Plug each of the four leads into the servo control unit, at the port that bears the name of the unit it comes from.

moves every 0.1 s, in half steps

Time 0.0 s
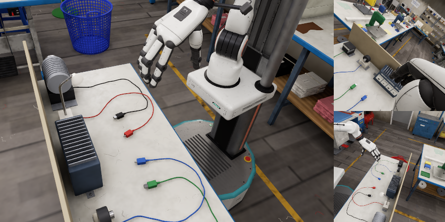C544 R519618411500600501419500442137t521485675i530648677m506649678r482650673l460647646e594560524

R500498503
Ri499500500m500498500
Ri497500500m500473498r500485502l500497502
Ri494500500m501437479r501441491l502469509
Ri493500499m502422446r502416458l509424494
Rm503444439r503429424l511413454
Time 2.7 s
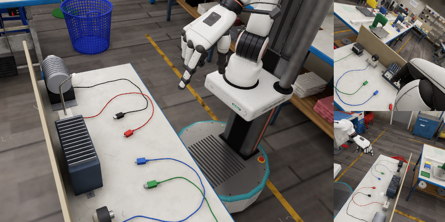C544 R538622412502600496417499444092t522488676i521639679m509562605r486557594l470555585e617560525

R441564532471518491500t500511500i500492499
R442572531469520492500t499512500i500491499
R448570528469522495500t500513500i500489500
R452570527471524493500t500513500i500488500
R454570526472526495500t500512500i500488500
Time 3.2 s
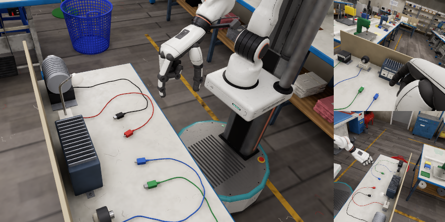C544 R524641418508594467408494462063t521508677i521622678m509562605r486557594l470555585e622561523

R455568525473528496500t500511500i500488500
R458566525475530498500t500511500i500488500
R460568527477532498500t500510500i500488500
R461566525480534498500t500510500i500488500
R460564527483536499500t500509500i500495500
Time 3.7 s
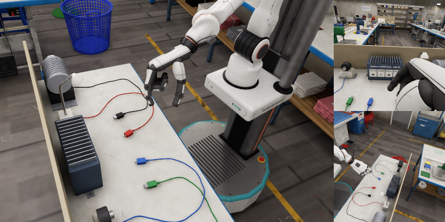C544 R514656422500585448401492487040t521523677i521606678m509562605r486557594l470555585e618560518

R459564529485536497500t500510500i500495500
R461562531487536498500t500502500i500494499
R465560530490538498500t501516496i502478495m500500497r500501497l500501498
R469558529493538498500t500502500i500498500m500500501r500501500l501500500
R471556527496538498500t501510499i501493499m500501500r500500499l501500499
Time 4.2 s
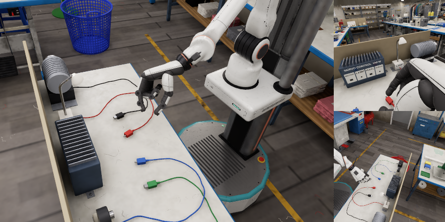C544 R502673429482577439403496524014t522539675i523588676m509561603r486557592l470556583e607559510

R471552522496538498500t501521495i502483495m500501497r500500497l501501497
R476548518496540498500t500498501i499505501m500500501r500500501l500500501
R482542513497538500500t499491502
R486542512499538498500m500500503
R490536506499534498500i499506501
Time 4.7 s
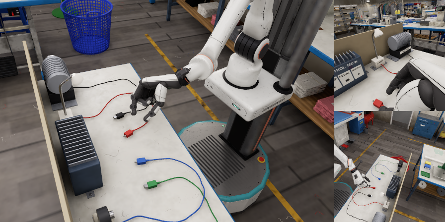C544 R495686434462576446418499557021t521537676i522596678m509562606r486557594l470555585e595561498

R494528502500528500500
R497518500500520500500
R500512500500514500500
hold
R500500500500502500500
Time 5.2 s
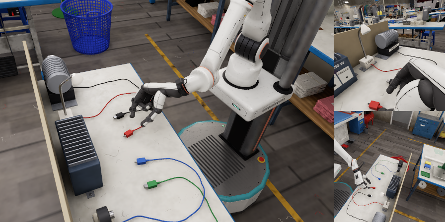C544 R493691434454575453429500570023t521535677i522597678m509562605r486557594l470555585e590563490

hold
hold
R494506492
R486514480
R478524471
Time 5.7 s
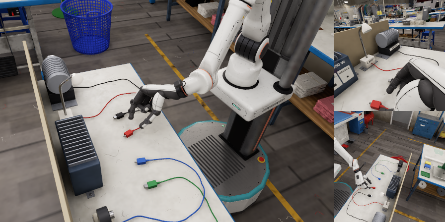C544 R492692432454575453429500570023t521535677i522597678m509562605r486557594l470555585e588564487

R474532470500502500500
R481532477
R488530486
R495520494
R500512500
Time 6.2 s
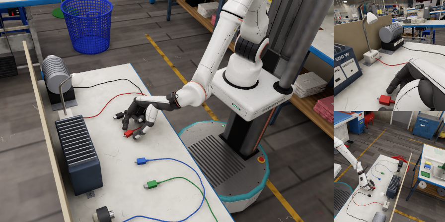C544 R487700426453575454430500571023t522536676i522597678m509562605r486557594l470555585e581570478

hold
R501508502i499501500
R500508503500500497500t498499500
hold
Rt497499500
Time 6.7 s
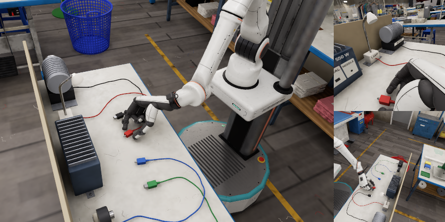C544 R487700426453575454429500571023t523535676i522596678m509562605r486557594l470555585e581570479

Rt498502500i499499500
R501504502t498504500i499496500
R501500502
Rt499505500i500495500
Rt499504500i500495500
Rt499504500i500495500
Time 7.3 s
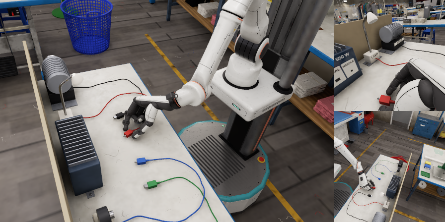C544 R487700426454576454430500571016t522540677i522592678m509562605r486557594l470555585e581569479

Rt499505500i500495500
R503500503i500494500
Rt499505500i500494500
Rt499505500i501494500
Rt499505500i501494500
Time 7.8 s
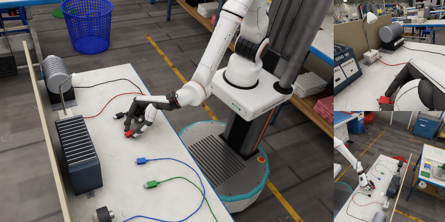C544 R487700426454576454430500571007t523546677i522585679m509562605r486557594l470555585e581569479

Rt499504499i501495499
Rt500512496i502488495m500500497r500500497l500501497
Rt501520493i503480492m500499495r500500496l501500496
Rt501523492i503479492m500500495r500500496l501501496
R501496502t500519494i502483494m500500495r500500496l501501496
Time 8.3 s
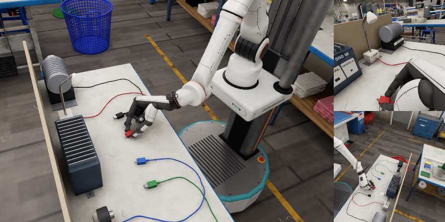C544 R487700426454576454430501571004t523547676i522583678m509562601r486557590l470556581e581569479

R499482498t500510497i502490497m500500496r500500496l501501496
R497464490t500509497i501491497m500500496r499500496
R491450465501510502500m500500496r499501496l500501497
R485448439501520502500m500500496r500501496l500501497
R481460422500526500500t501512497i502488497m500500496r500501496l500501497
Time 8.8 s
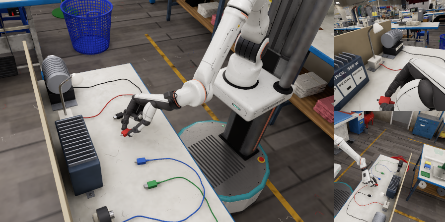C544 R484690417449576459437500578005t522547676i522583678m509562594r486558583l470558575e583569478

R476474416500526500500t501514496i502486495m500500496r500501496l500501497
R473486413500526503500t502517495i503484494m500500496
R470496415500526503500t502519494i503482493m500501497r499502498l500501498
R469506427498522501500t502521493i503480493m500501498
R470510444498514501500t502522493r499502499
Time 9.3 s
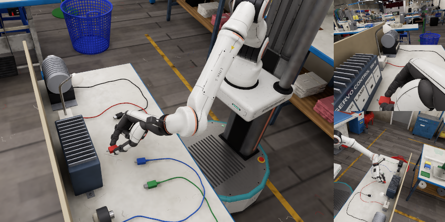C544 R476688396440576473457499590005t522547676i522582678m509564590r486560580l469559572e577583459

R476510465498506501500r500502499
R482510482i504479492
R489504496
Rt502518494i503482493m500500499
R500496503t502516495i502484494
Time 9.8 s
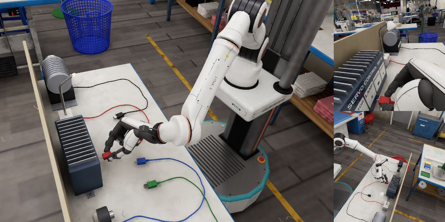C544 R472690392440575473459499591005t522547676i523582678m509564589r486561579l469559572e574589454

R501498502t502509498i501491497
Rt501509498
hold
hold
R501496504
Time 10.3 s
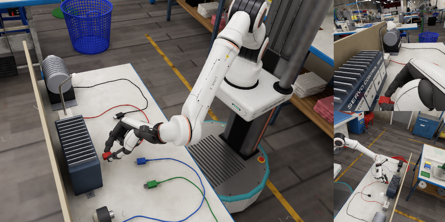C544 R472690392440575473458499591006t522546676i523583678m509564589r486561579l469559572e574589454

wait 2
R500498503
hold
R494496502500502500500
R484494500500504497500
R479494500502502496500
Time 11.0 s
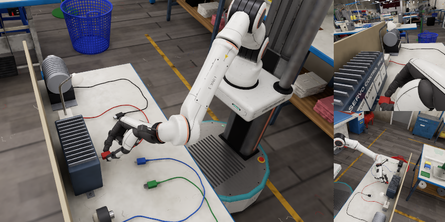C544 R471690392440576474460499592006t522546676i523583678m509564589r486561579l469559572e573590453

R482496497
R487496498t502510497
R493498498
R494498500
hold
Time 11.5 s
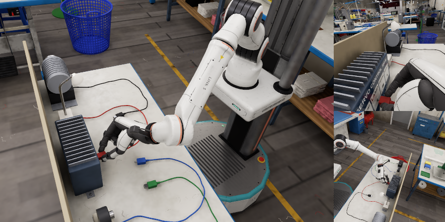C544 R468690391441577475460499592006t522547676i523583678m509564589r486561579l469559572e571592453

R497498500t502512497i501489497
Rt503514496i502486496
Rt503517496i503484495
Rt503518495i503482494
Rt503520494i503479493
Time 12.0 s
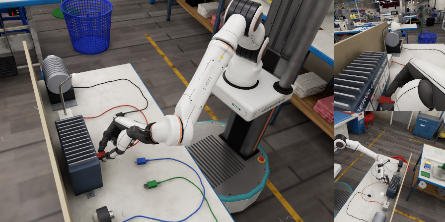C544 R467690391441577475460499592005t522548676i523583678m509564589r486561579l469559572e571592453

R494498500498502501500t505531488i506469486m500500501r500500501l500500501
R493498498498504501500t506537484i507463482
R493498495498506501500t507539484i508461482r499500500
R492500497498506501500l501500500
R490500495498506501500
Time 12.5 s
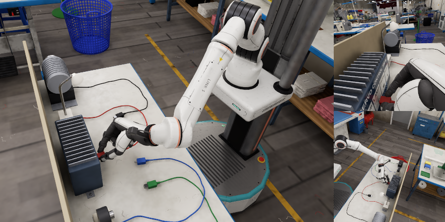C544 R467689390439576477463499593003t521549676i522583678m510564589r485561580l468559573e570594451

R488500495
R486500493500504500500
R486498496
R488498495
hold
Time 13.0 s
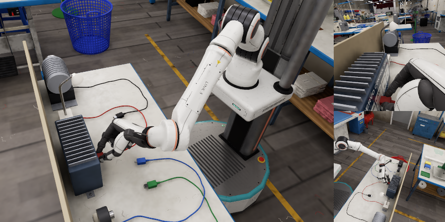C544 R466689389439576479466499594003t520550676i522584678m510564589r485561580l469559573e569596449

Rt506537484i508460481m500501500
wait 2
R492500499t503519494i504479493
R493500501t501500500i500499500m500499500l500500501
R496500501t500499500i500501500l500500501
R500498503t500499500i499501500l501500500
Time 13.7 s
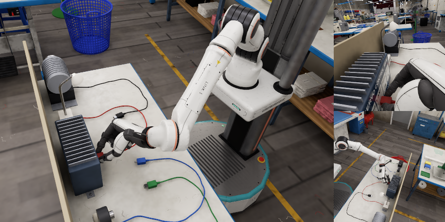C544 R465689389439576479466499594006t519548676i522586679m510564589r485561580l468559573e569596450

R507488505t501499500i500501500l501500500
R516476507t501498500i500502500
R542464509500502500500t501491500i499509499m500501504r500499502l501498503
R569458513500504500500t501488500i499512499m500499506r501497509l500499505
R584468515500506500500m499499511r500499507l501497507
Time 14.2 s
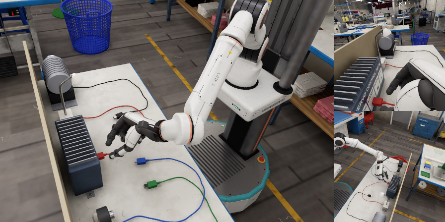C544 R476682391438576479467500595021t521538676i521596678m510563594r486558585l468558577e575589453

R590484516500508500500i500504500m499498509r500499504l501499504
R591500514500508500500t500499501m499501506r500500503l501500502
R593508513502508499500m500500503l501500502
R591520514502508499500m500500503r500500503
R584528512500508500500m500500503r500500503l500500502
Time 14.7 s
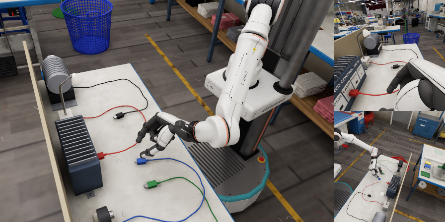C544 R501684394436575483474500597024t521535677i522598678m509562603r486558590l469557581e586582455

R570538511500508500500m500500503r500500503l500500502
R555540509500508497500l500500502
R536538509r500499502
R521530506l501499501
R510516505l501499501
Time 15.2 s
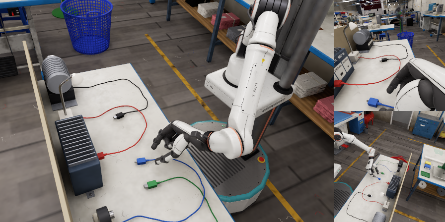C544 R512694396436575485478500598024t521535677i522598678m509562605r486557594l469556584e589585451

R503502503500500500500l501499501
hold
hold
R487500500
R473504496
R461510494
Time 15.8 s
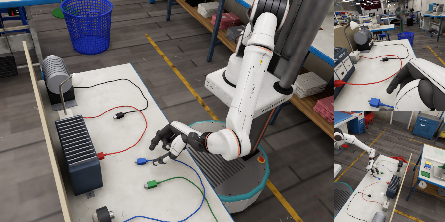C544 R509694395436575486478500598024t521535677i522598678m509562605r486557594l470555584e588586450

R457516492
R465522493
R479524497
R490518501
R497510503
